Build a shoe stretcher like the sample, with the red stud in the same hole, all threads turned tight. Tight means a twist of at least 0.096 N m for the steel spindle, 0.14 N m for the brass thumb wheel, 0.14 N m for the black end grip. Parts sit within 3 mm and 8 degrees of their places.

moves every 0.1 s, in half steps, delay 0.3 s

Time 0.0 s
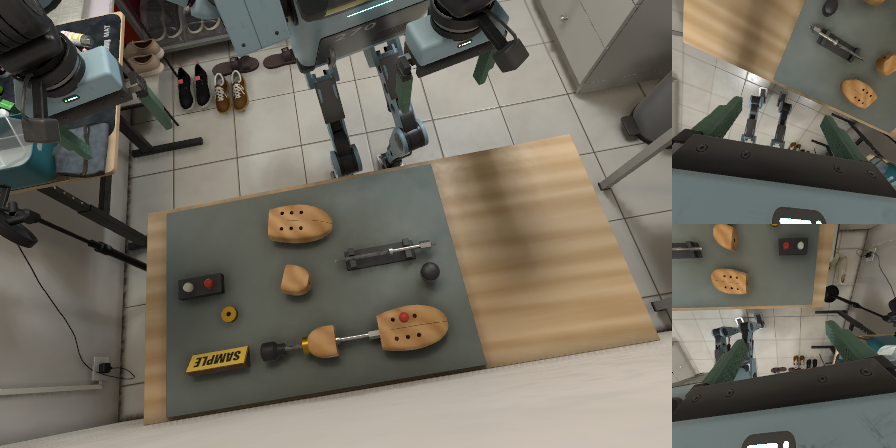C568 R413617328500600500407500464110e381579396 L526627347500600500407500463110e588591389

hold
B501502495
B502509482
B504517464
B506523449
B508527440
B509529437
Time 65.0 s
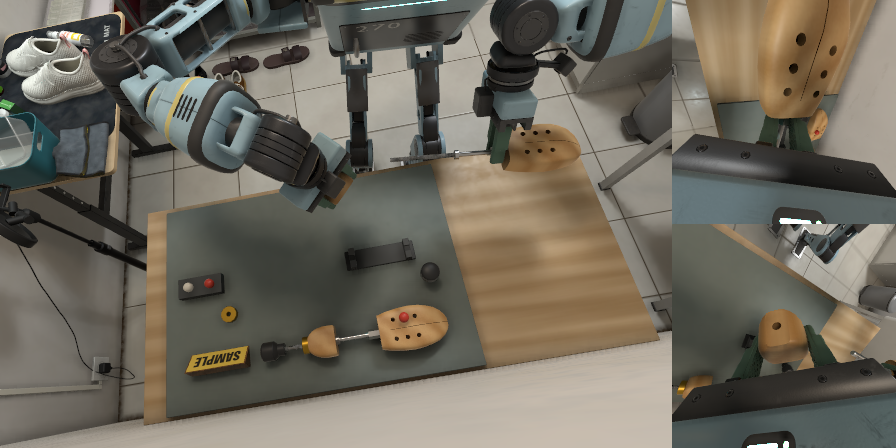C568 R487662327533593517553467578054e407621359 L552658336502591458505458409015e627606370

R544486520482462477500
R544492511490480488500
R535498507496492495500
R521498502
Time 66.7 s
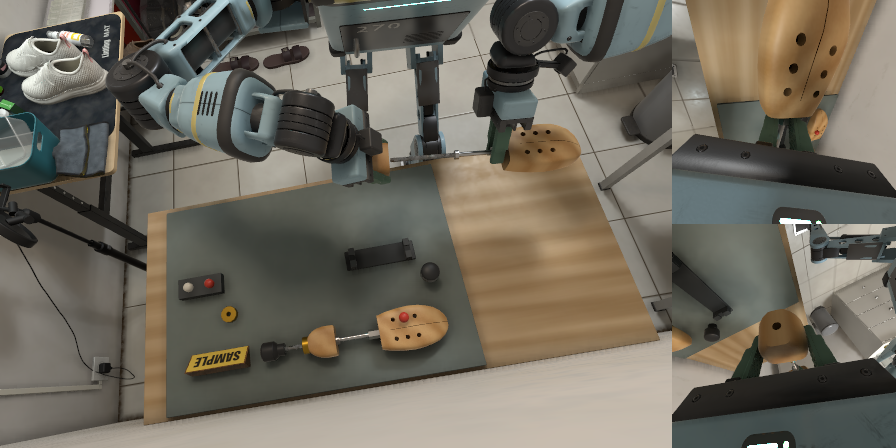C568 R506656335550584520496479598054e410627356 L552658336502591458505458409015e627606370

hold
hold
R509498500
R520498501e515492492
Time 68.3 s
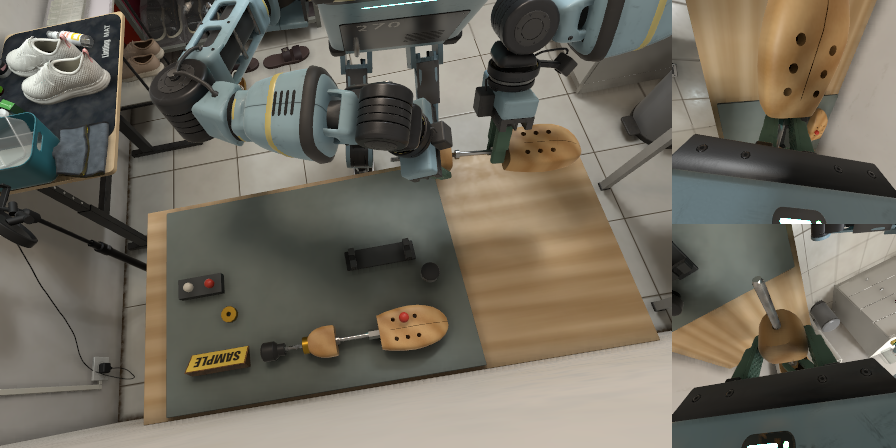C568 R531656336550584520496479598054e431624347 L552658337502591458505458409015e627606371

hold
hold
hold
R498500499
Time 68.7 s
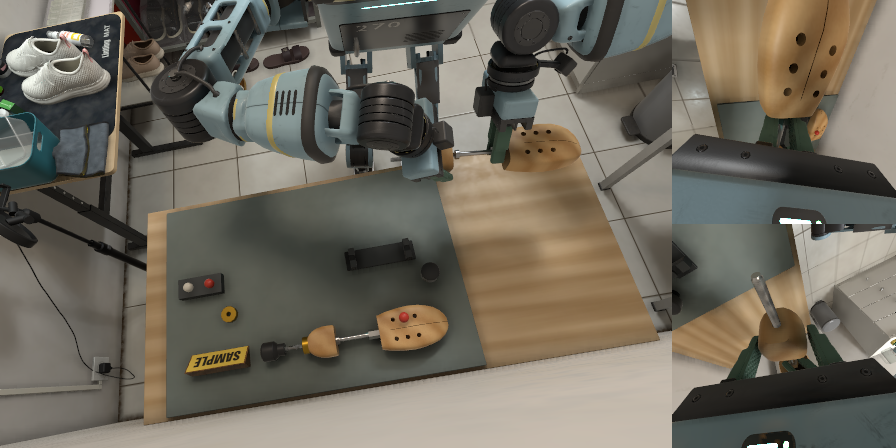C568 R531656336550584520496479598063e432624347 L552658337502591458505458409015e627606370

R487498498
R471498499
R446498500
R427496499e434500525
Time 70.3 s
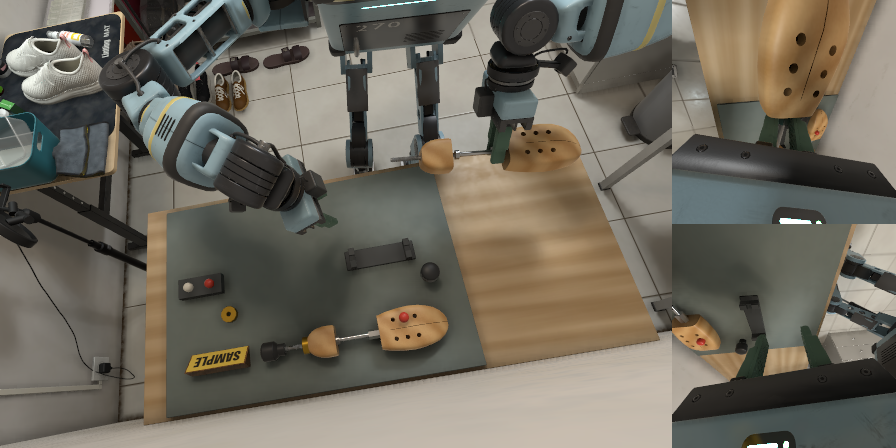C568 R477664315534593514462500592046e405629360 L552658337502591458505458409015e627606370

R411534428483460516500
R411534428485460517500
R413534429487458516500
R415534430487458516500
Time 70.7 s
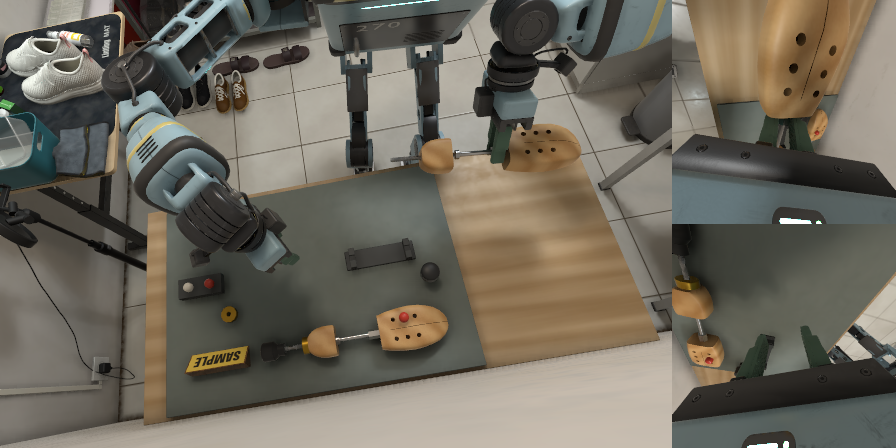C568 R460671301523597509439507579046e405630359 L552658337502591458505458409015e627606370

R421536435489462517500
R432540443490468515500
R452544458493476510500
R471546474496486507500
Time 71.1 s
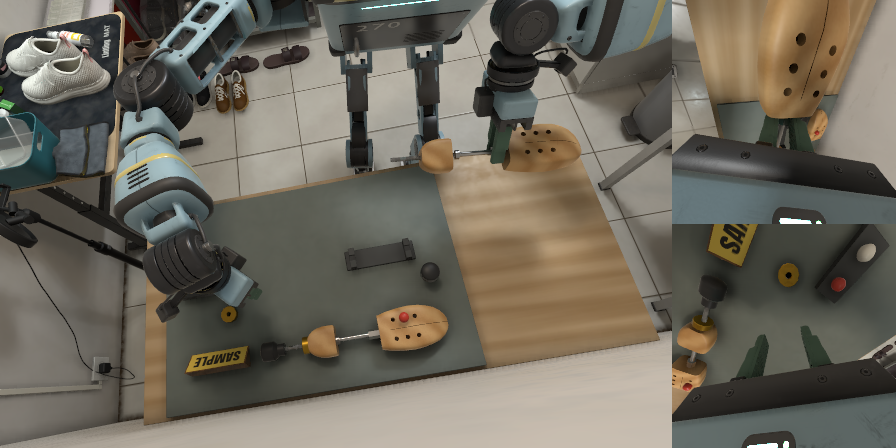C568 R438680284508600504415505553046e410631356 L552658337502591458505458409015e627606370

R488536487497494505500
R498524495
R501512498
hold
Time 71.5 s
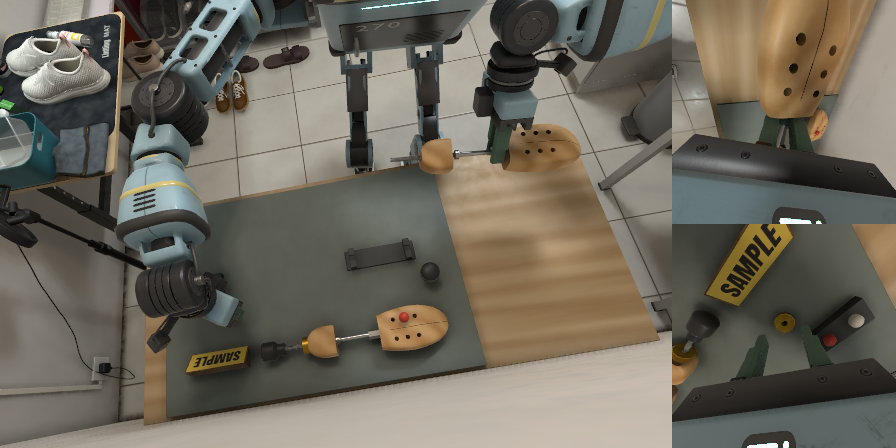C568 R428689277500600501408500539046e416634352 L552658336502591458505458409015e627606370

hold
R500500500
hold
R498504499500504500500
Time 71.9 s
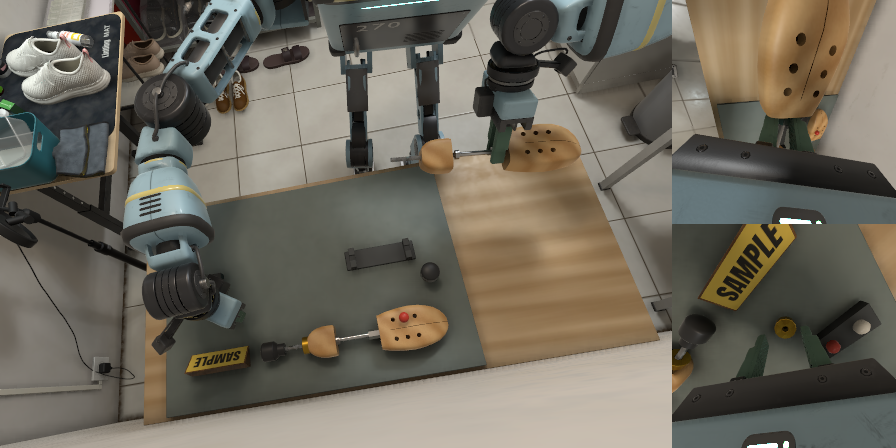C568 R428692276500600500408500539046e417636352 L552658337502591458505458409015e627606370

R496508498500506500500
R495516497500508500500
R495522497500508500500
R496522498
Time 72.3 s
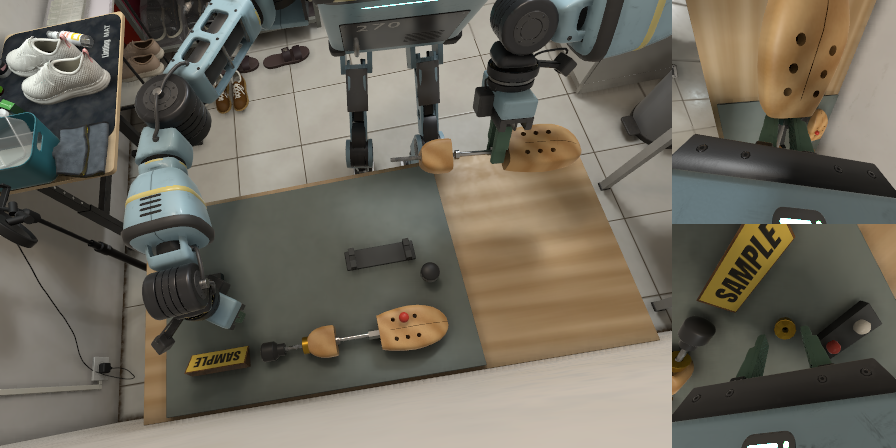C568 R428692276500600500409500541046e417636352 L552658337502591458505458409015e627606370

R498514499
R500506500
hold
R500500500500500500460
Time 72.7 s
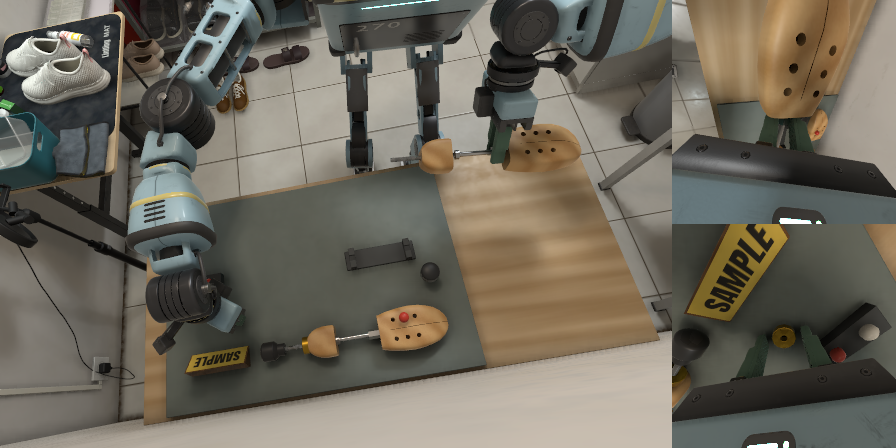C568 R427696275500600500410500544046e418638352 L552658337502591458505458409015e627606370

R500500500500500500460
R500500500500500500460
hold
hold
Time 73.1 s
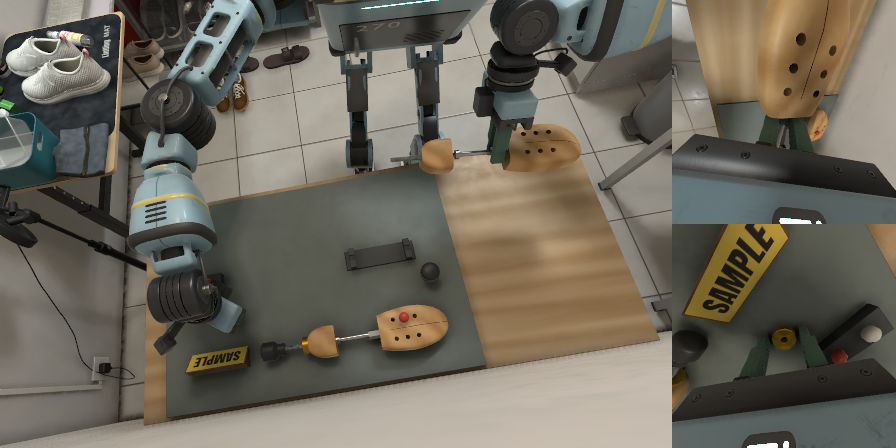C568 R427697275500600500410500544034e418638352 L552658337502591458505458409015e627606370

hold
hold
hold
R500488500
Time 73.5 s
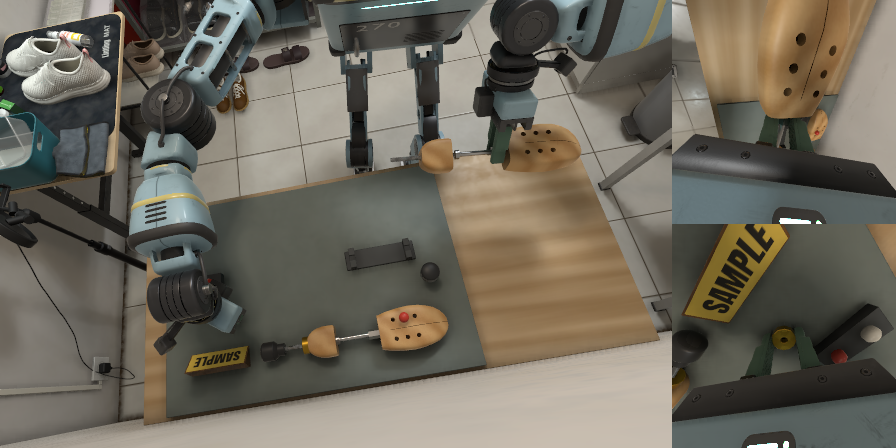C568 R427697275500600500410500544030e418638352 L552658337502591458505458409015e627606370

R501472503
R505452507500500496500
R513440514499498488500
R535438529501494476500
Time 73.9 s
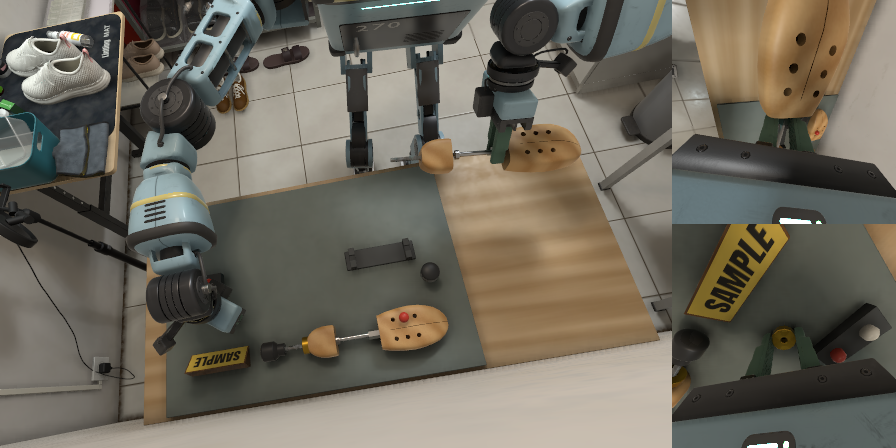C568 R427695275500600500410500544030e418638352 L552658336502591458505458409015e627606370

R555446546501490462500
R576458563500486451500e433504544
R587464576499484441500
R592464583496484437500
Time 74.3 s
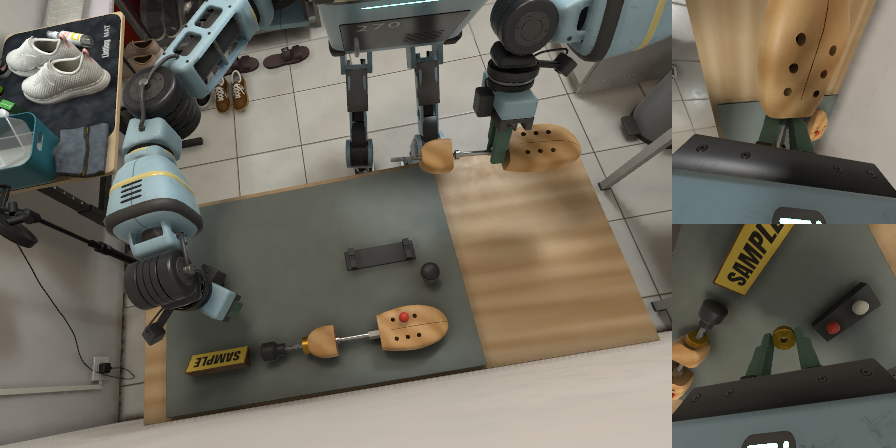C568 R433683280513599500410511541030e413634354 L552658336502591458505458409015e627606370

R593462581495484435500
R593460581493484434500
R592458583491486435500
R591458582489488434500
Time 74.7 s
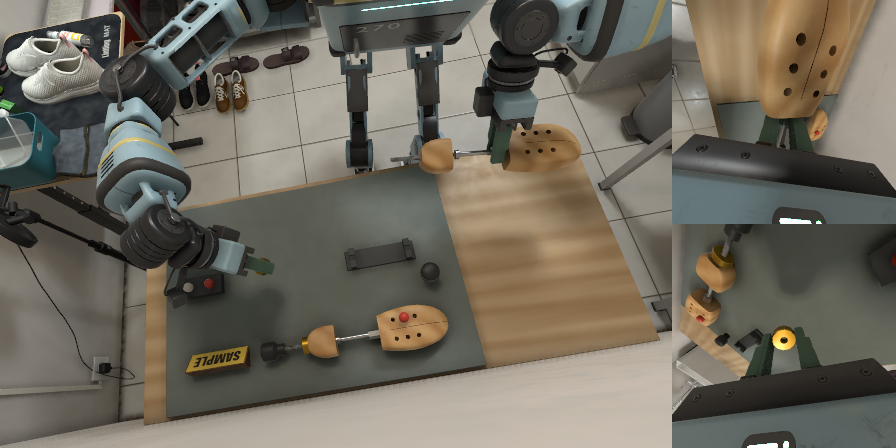C568 R451674296552585501419550530030e398637365 L552658337502591458505458409015e627606370

R589456581489488434500e469538552
R587454580488490436500e476536546
R583454578485494436500
R581460570487496442500
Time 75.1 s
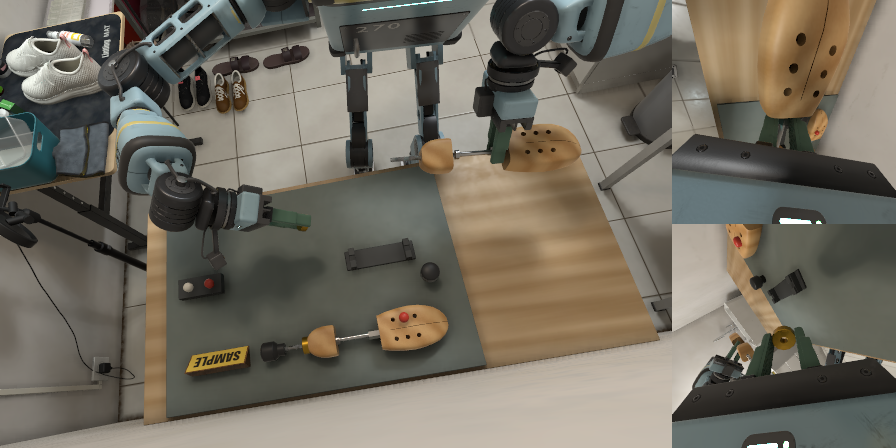C568 R471665314586551503449584517030e388646377 L552658337502591458505458409015e627606370

R576466559491498453500e512566515
R567476541492500467500e525570504
R555486524497500480500e531566496
R539494511498500490500e525542490
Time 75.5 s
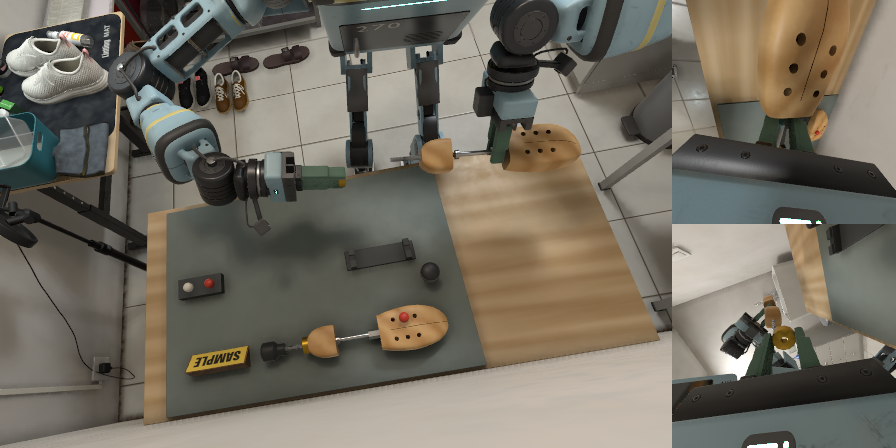C568 R489656330599511504489599507030e385655386 L552658337502591458505458409015e627606370

R525498504e519522489
R511500501
R504500500
hold
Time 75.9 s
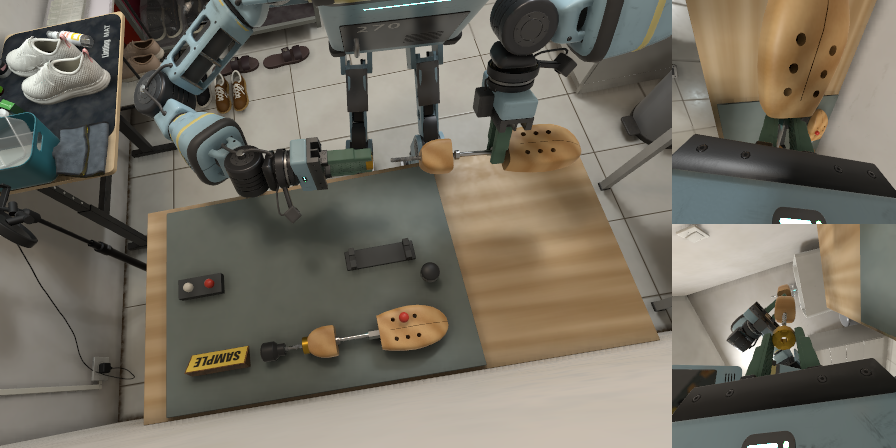C568 R500654334600498504502600504030e390668385 L552658336502591458505458409015e627606370

hold
R503500499
R509500500499500502500
R516500499500500504500
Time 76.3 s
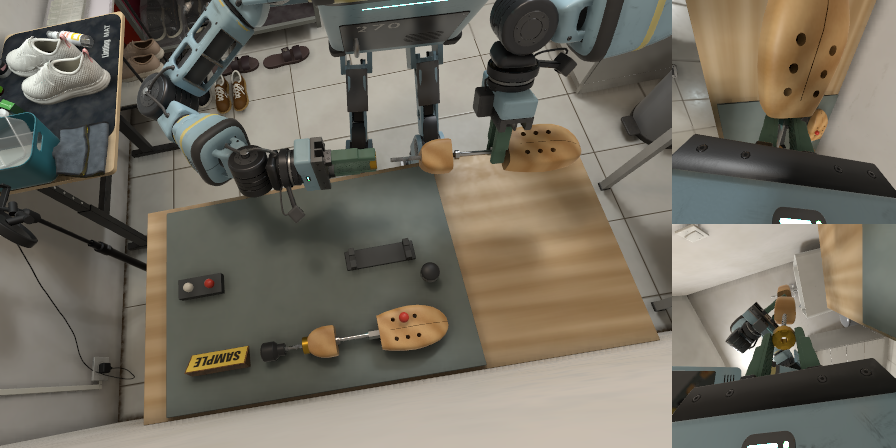C568 R501654334600498504502600504030e391669385 L552658337502591458505458409015e627606370

R521498497500500504500
R523498498500500504500
R521498499
R515500501
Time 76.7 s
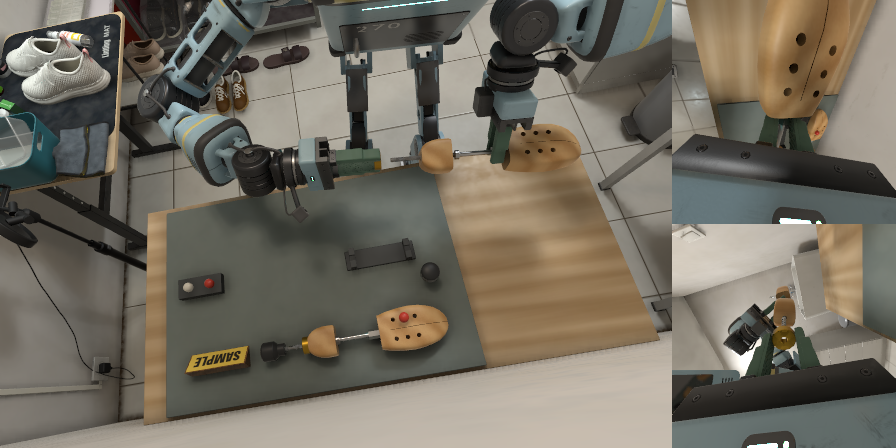C568 R503654334600500504500600504030e392669383 L552658337502591458505458409015e627606370

R511500501
R508500502
R506500501
hold
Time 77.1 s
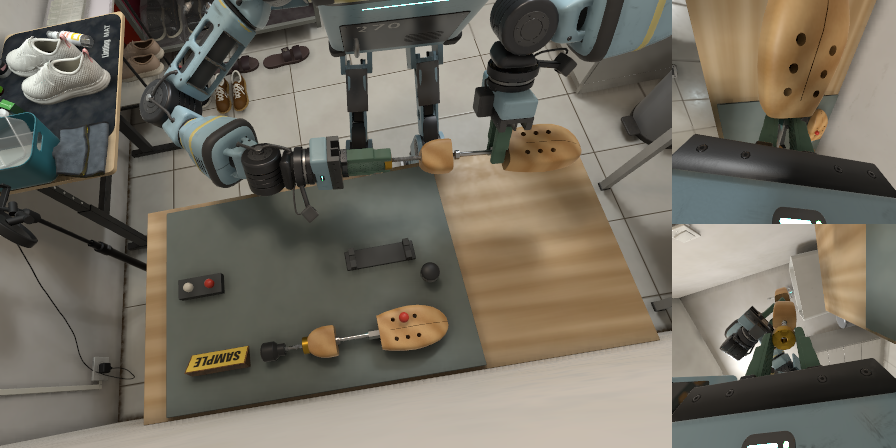C568 R507653334600502504498600504030e394668380 L552658336502591458505458409015e627606370

hold
hold
R509500500
R520500501
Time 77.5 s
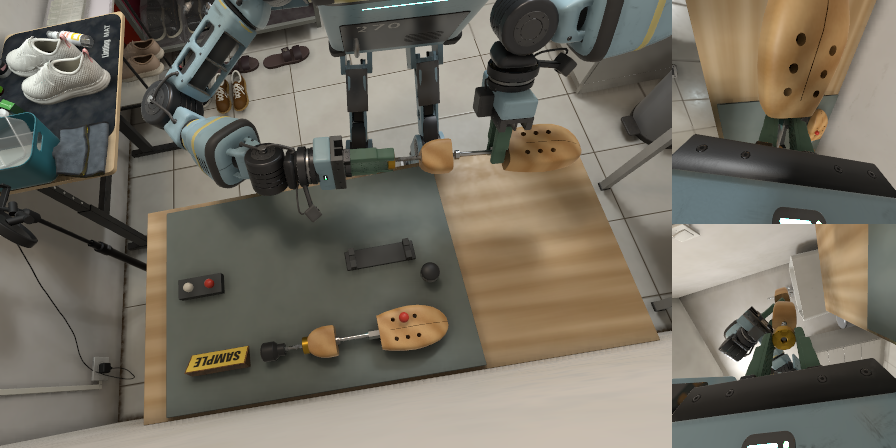C568 R508653334600502504498600504030e395669379 L552658337502591458505458409015e627606370

R535498502
R546498503
R541500503
R532500503
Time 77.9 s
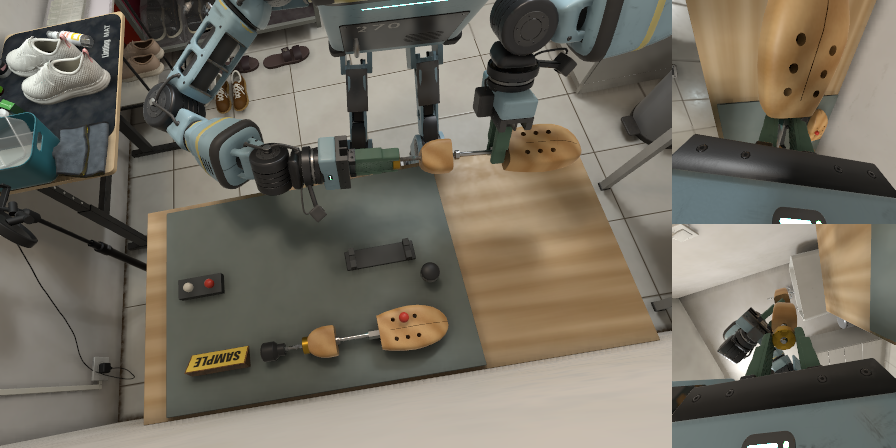C568 R510654334600502504498600504030e396669378 L552658336502591458505458409015e627606370

R520500501
R509500500
R503498499
hold
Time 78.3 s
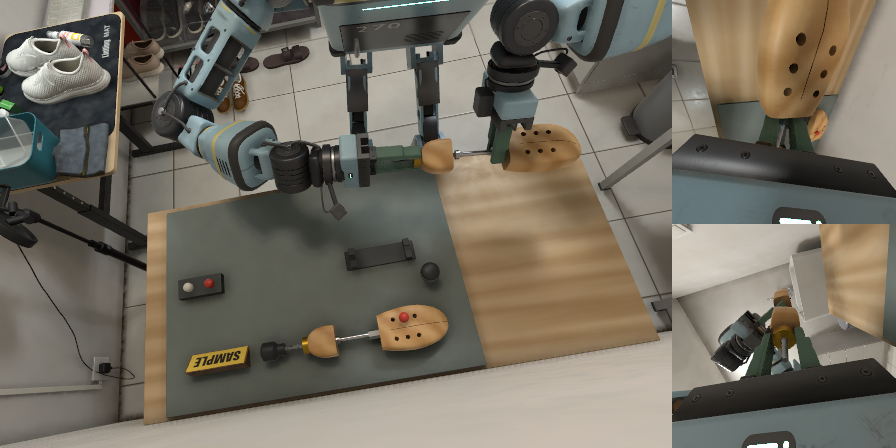C568 R520654334600502504498600504030e401670373 L552658336502591458505458409015e627606370

hold
R502500501544502502500e492478494
R502500501588502504500
R502498501603502505500
R500498500603502505500e489460490
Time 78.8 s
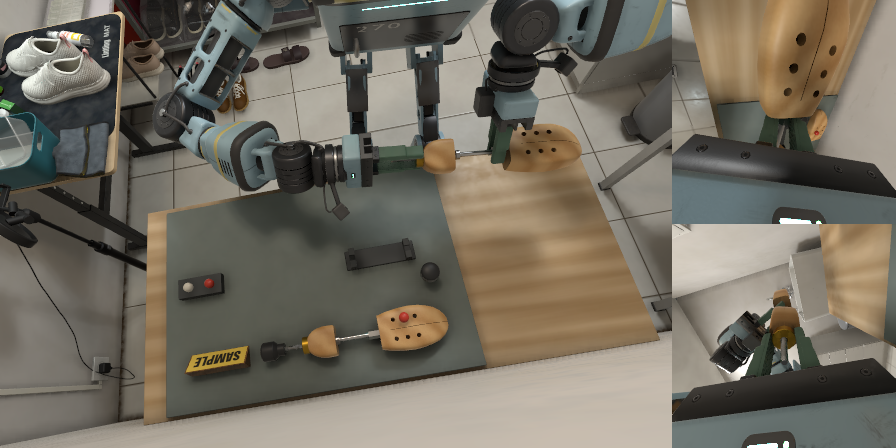C568 R520654334600502504498600508030e402670372 L552658336502591458505458409015e627606371

R500500500603504505500
R500500500605504506500
R502500501605502506500
R502500501603502505500e494460490
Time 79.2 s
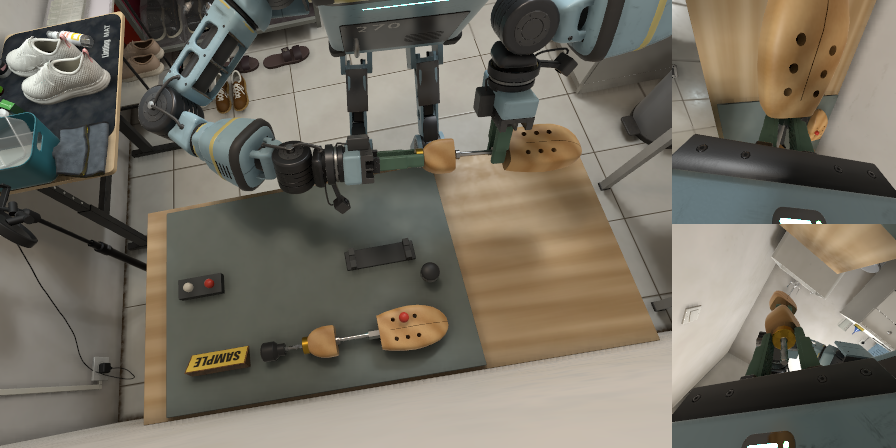C568 R520653334600502504496566575030e399662370 L552658336502591458505458409015e627606371

R502500501603504505500
R500500500605504506500
R500500500602502507500
R500500500602502507500
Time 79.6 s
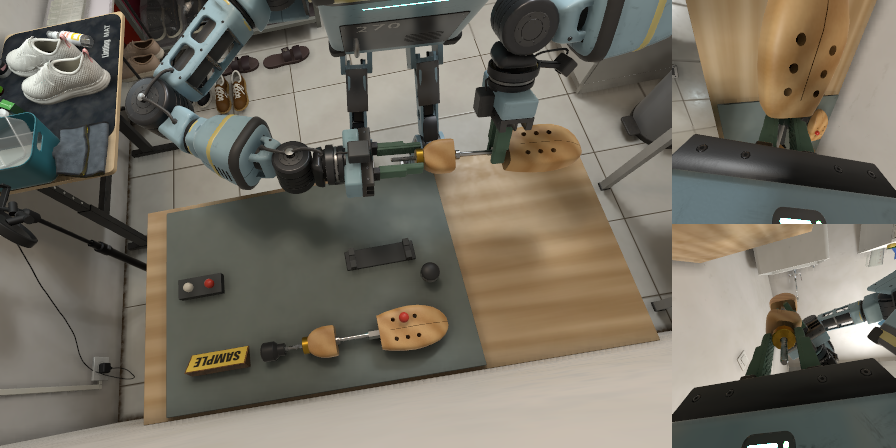C568 R520654334600501504496503600030e398654368 L552658337502591458505458409015e627606370

R500500500604504508500
R502500501604504508500
R502502501602502507500e502460492
R500502500602502507500
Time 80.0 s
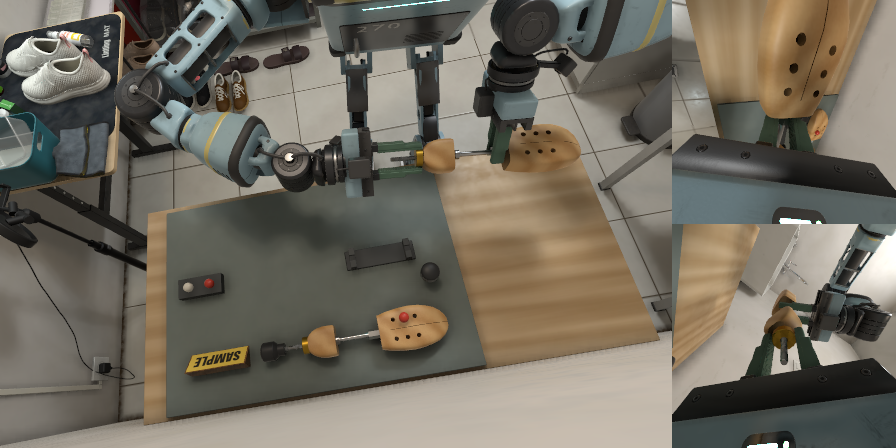C568 R520653334600501504498424565030e397648367 L552658337502591458505458409015e627606370

R500502500604502508500
R500500500604502508500
R499500502602502507500
R499500502601502509500e508454493
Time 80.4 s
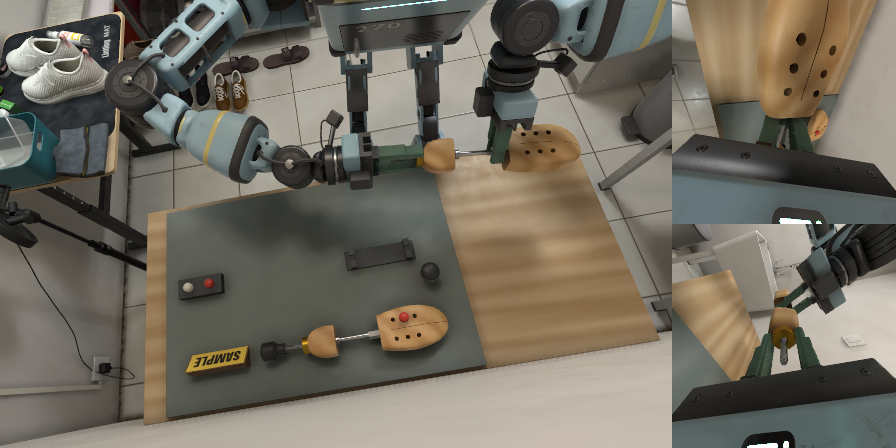C568 R520653334600501504501400492030e398640366 L552658337502591458505458409015e627606370

R500502500601502509500
R500500500604502508500
R499502502602502507500
R499500502602502507500e514456494 Le500500500
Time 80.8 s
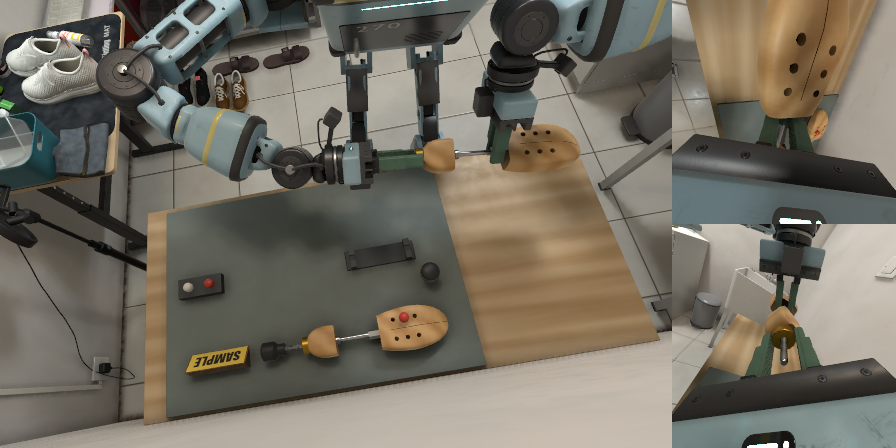C568 R520653334600501504503428431030e399633364 L552658337502591458505458409015e627606370

R499500502602502507500
R498500499602502507500
R498502499605502506500e519460494
R498502499605502506500
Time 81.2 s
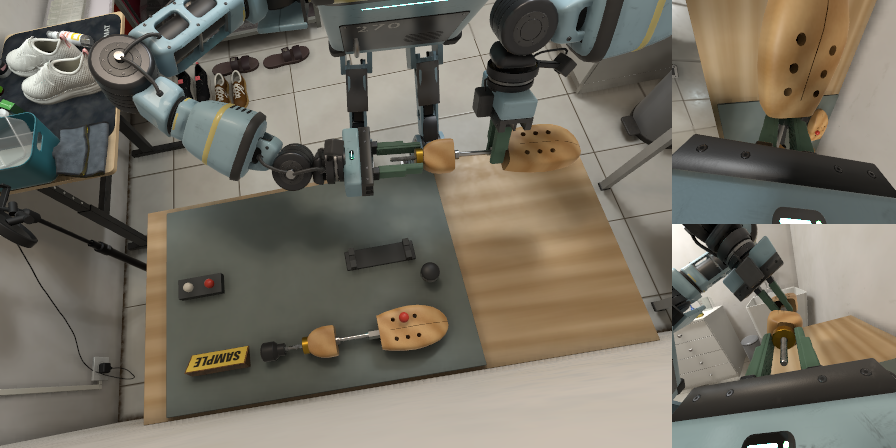C568 R521653334600502503503508400030e401625363 L552658337502591458505458409015e627606370

R498500499602502507500
R498500499602504507500
R498500499602504507500e509478500
R498502499596504506500e502494501
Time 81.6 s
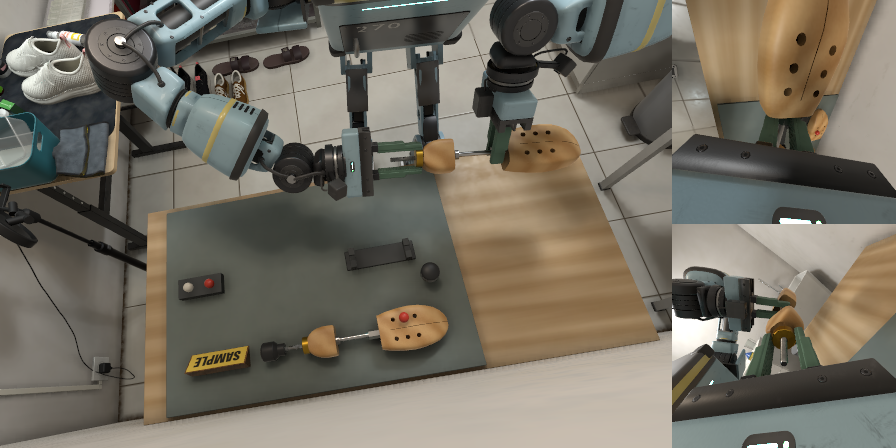C568 R521653334600502504502577436030e405616362 L552658336502591458505458409015e627606370

R498502499560502506500 Le501494503
R498502499521502504500e494502504
hold
R497502501
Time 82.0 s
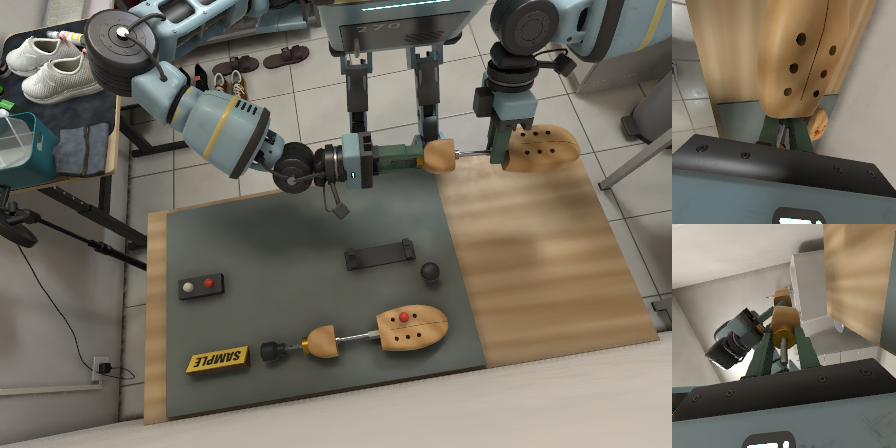C568 R521653335600501504499600502030e407612361 L552658336502591458505458409015e627607370

R497502501500500500514
hold
hold
R500498500
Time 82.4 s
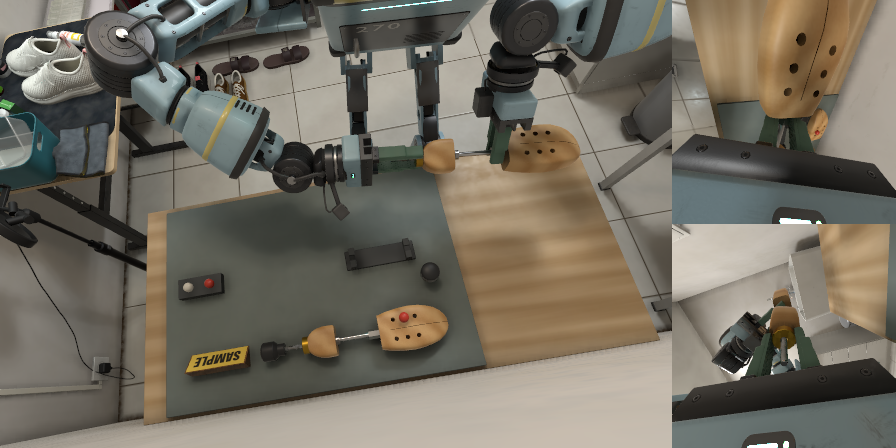C568 R521653335600501504498600506031e407613361 L552658336502591458505458409015e627606370

R502498501493500501500
R502500501458500499500e482530504
R499500502415498495500
R497500501394498496500
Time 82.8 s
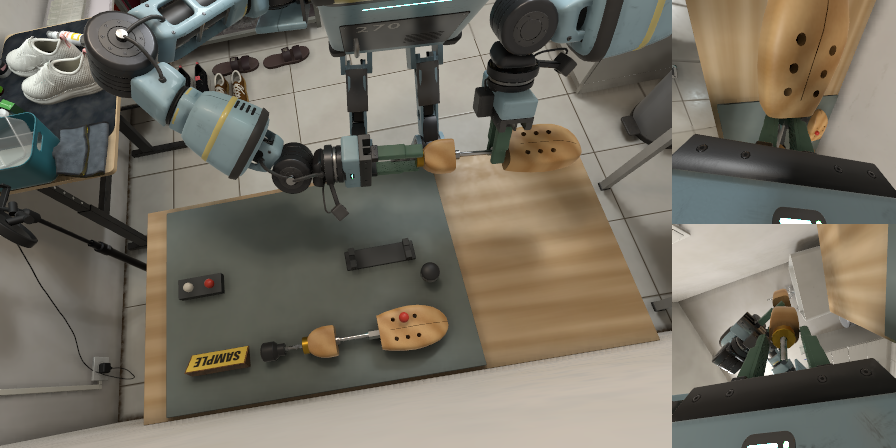C568 R520653334600502504498600506044e406613361 L552658336502591458505458409015e627606370

R500500500390498496500
R502500501391496494500
R500500500391496494500
R500500500391498494500
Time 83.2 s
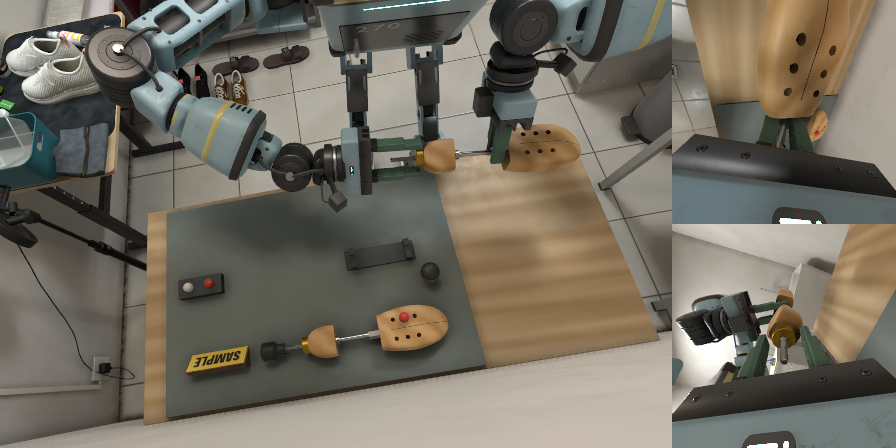C568 R520654334600502503500589455044e402621363 L552658336502591458505458409015e627606370

R500500500391498494500e490532506
R500500500391498494500
R500498500391498494500
R500500500391498494500
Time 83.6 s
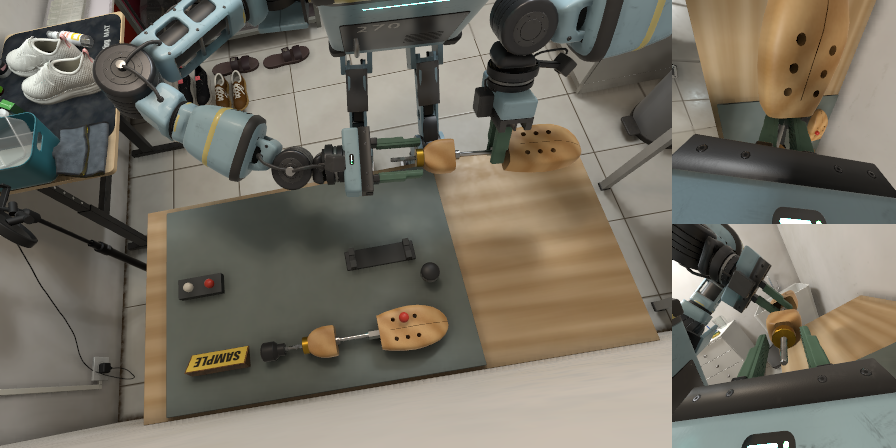C568 R520654334600502504503526403044e399630364 L552658336502591458505458409015e627606370

R499500502393498495500
R500500500393498495500
R500498500391498494500
R500500500390498496500e500528504
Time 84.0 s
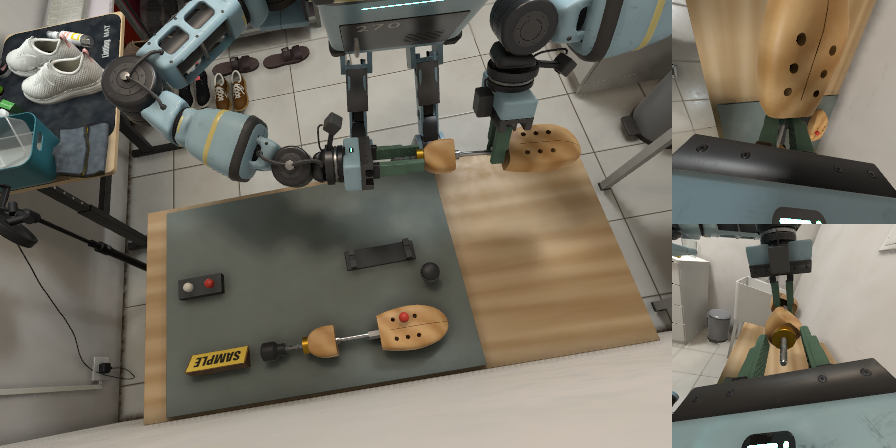C568 R520654334600502504504437423044e398638365 L552658337502591458505458409015e627606370

R500500500390498496500
R500498500391496494500
R499500502393496495500
R500500500391498494500
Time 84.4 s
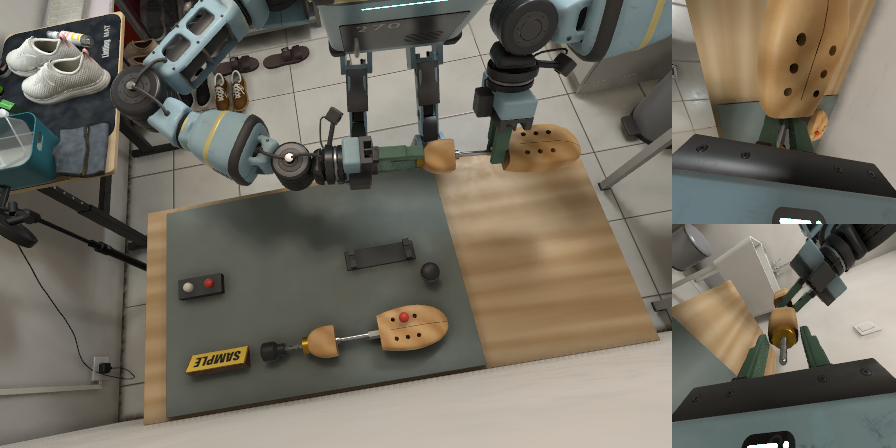C568 R520654334600502504502400495044e397645367 L552658336502591458505458409015e627606370

R502500501389498493500e503534508
R502500501391498494500
R500498500393496495500
R500500500393496495500
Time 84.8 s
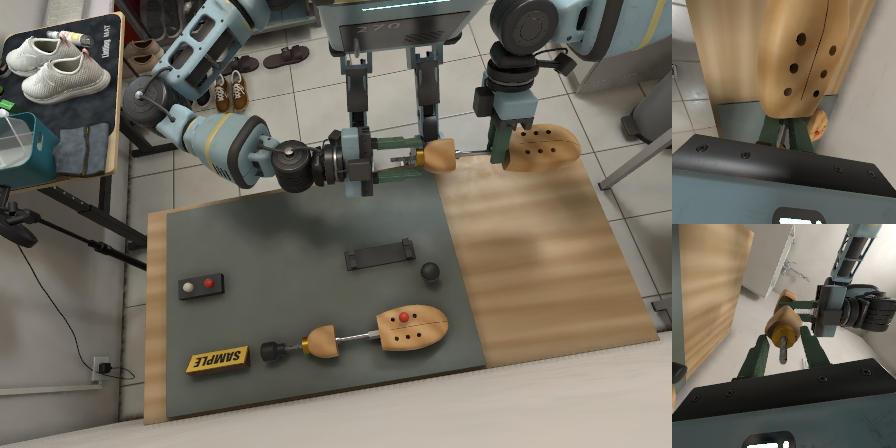C568 R520654334600502504499430571044e398653368 L552658336502591458505458409015e627606370

R500500500391498494500
R499500502391498494500e509536509
R500500500391498494500
R500500500391498494500
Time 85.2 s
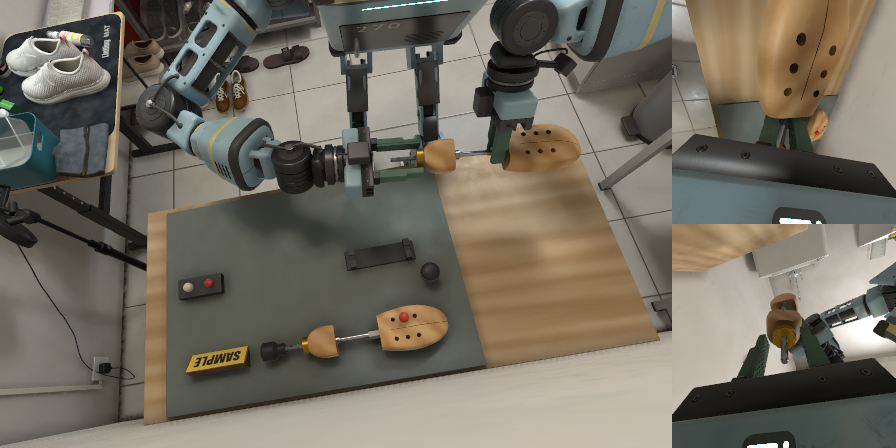C568 R520653334600502504496495600044e399661370 L552658336502591458505458409015e627606370

R500498500391498494500e515534510
R500498500390498496500
R500500500396498497500
R500502500432498497500
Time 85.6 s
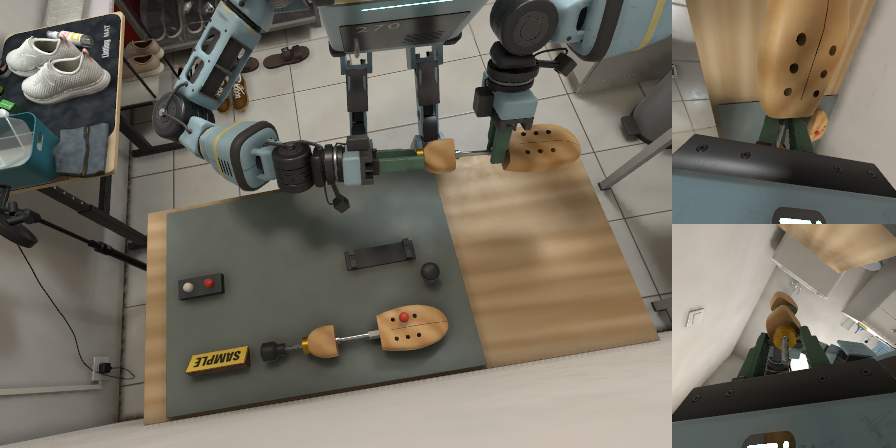C568 R520654334600502504496578563044e402670372 L552658336502591458505458409015e627606370

hold
hold
R500500500500500500500
hold
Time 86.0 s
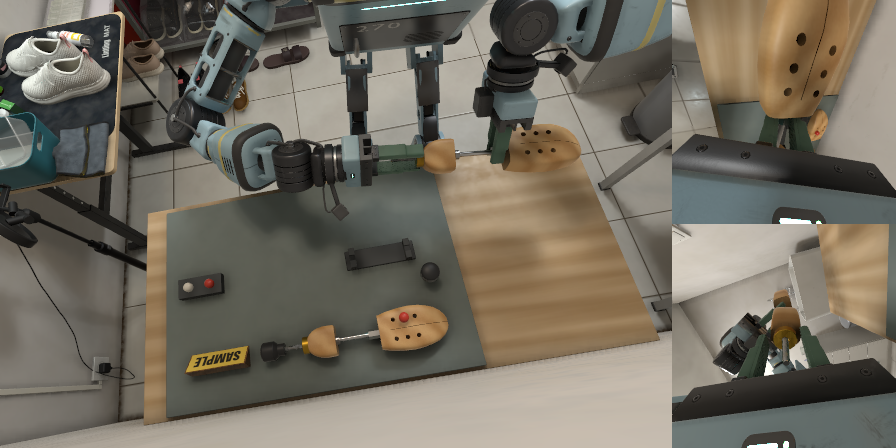C568 R520654334600502504498600506044e405676374 L552658337502591458505458409015e627606370

R500500500500500500460
R499498502500500500460
R499498502500500500460
R500498500500500500490
R500500500506500501490
R500500500542500501490
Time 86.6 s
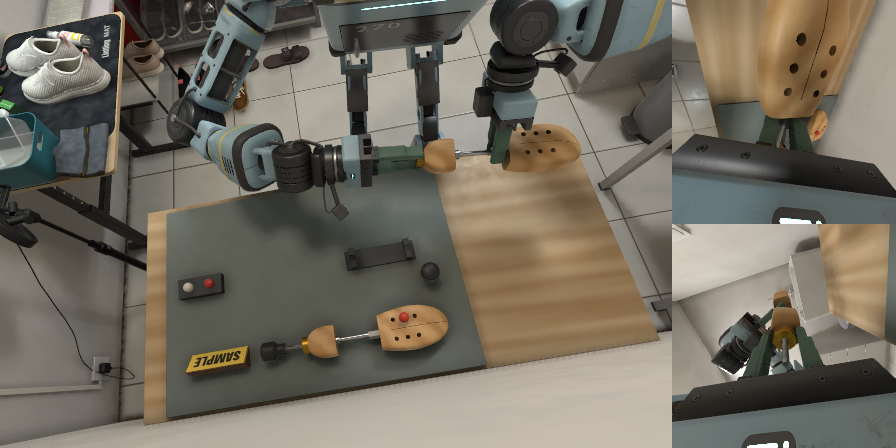C568 R520654334600502504498600506031e405676374 L552658336502591458505458409015e627606370

R502500501586502503500e484470492
R499500502606502504500
R499498502609502506500
R500498500610502504500e486460488
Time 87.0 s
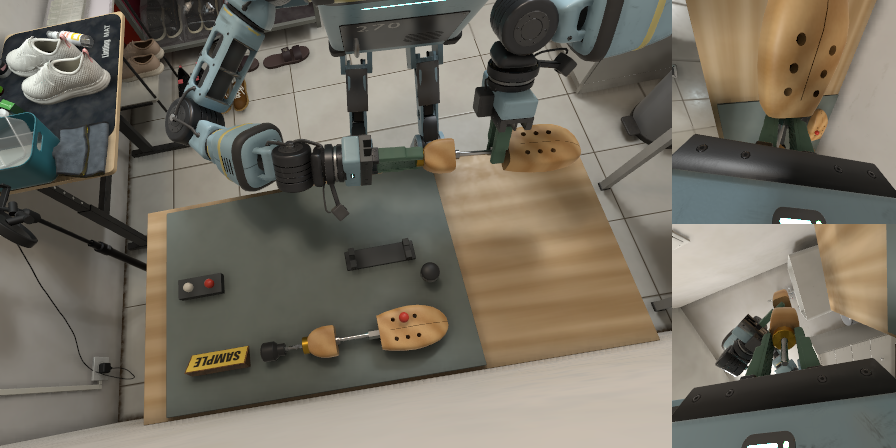C568 R520654334600502504497598519030e405675374 L552658337502591458505458409015e627606371

R502500501610504504500
R500500500609504506500
R500500500609504506500
R500500500609504506500
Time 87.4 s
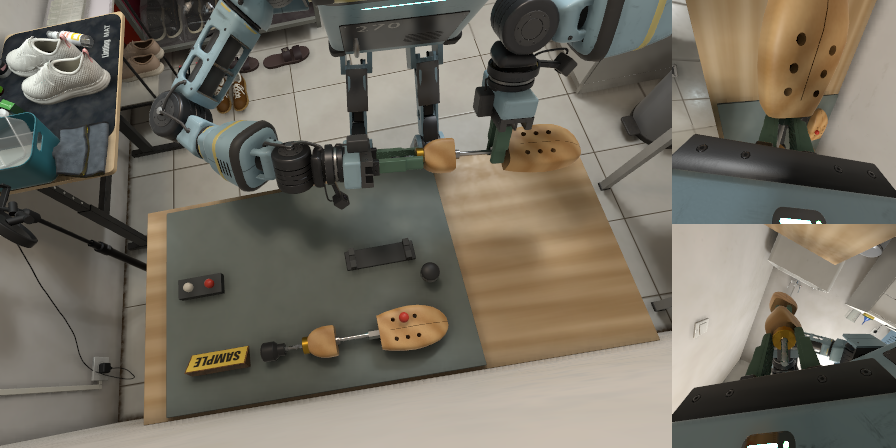C568 R520654334600502504495553585030e401667371 L552658337502591458505458409015e627606371

R500500500609504506500e491458491
R500500500609504506500
R500500500611504507500
R500500500611504507500
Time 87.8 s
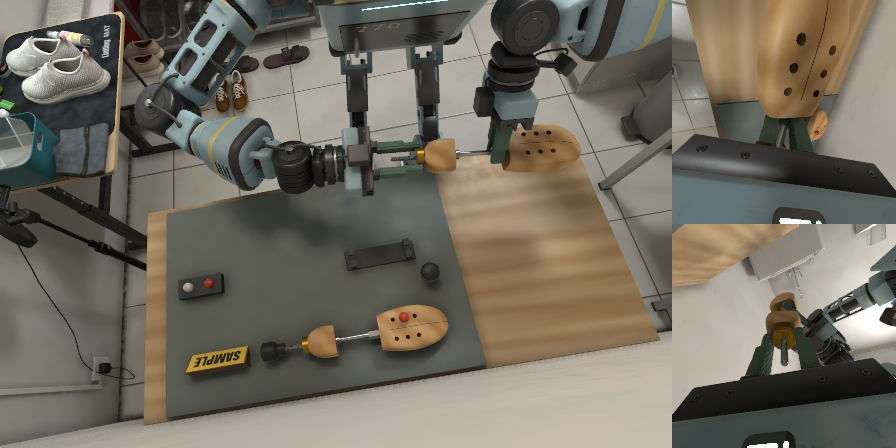C568 R520654334600502504496482598030e399659370 L552658336502591458505458409015e627606371

R500500500608502508500
R500502500609502506500
R500502500608504508500e500456491
R498500499610502509500
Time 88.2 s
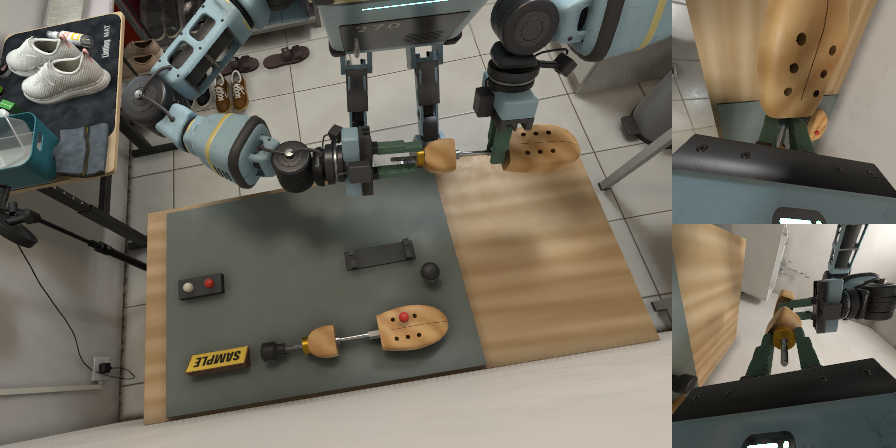C568 R520653335600501504499415553030e397651368 L552658336502591458505458409015e627606371

R500500500610502509500
R500502500608502508500
R500502500608502508500
R500502500608502508500
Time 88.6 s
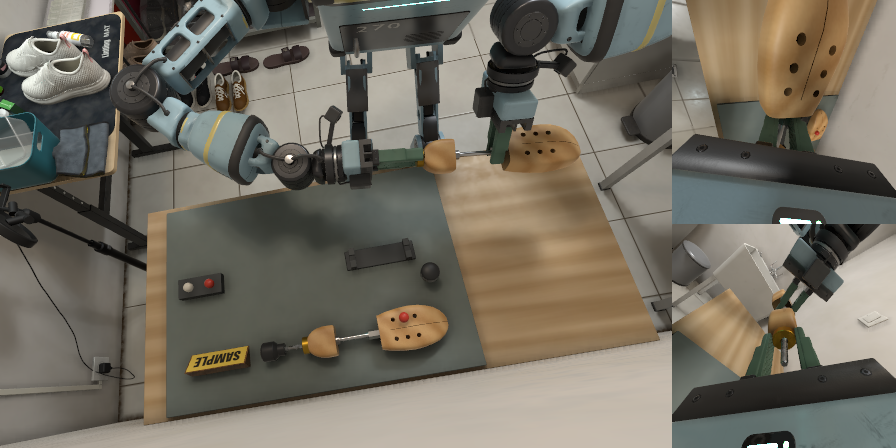C568 R520653334600501504502404472030e397643366 L552658336502591458505458409015e627606370

R499502502611502507500e505454494
R499502502609502506500
R499502502609500506500
R498502499609500506500
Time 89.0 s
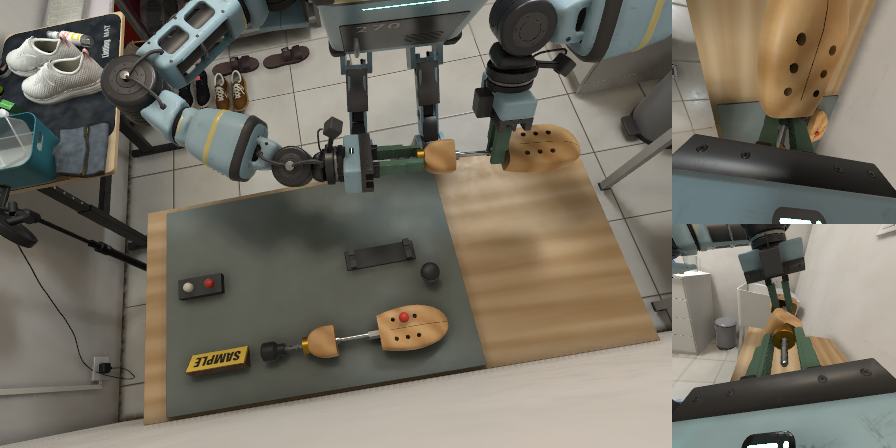C568 R520653334600501503504466406030e398636365 L552658336503591458505458409015e627606370

R497500501609502506500
R499500502608502508500
R499500502609502506500e516452495
R500500500609502506500
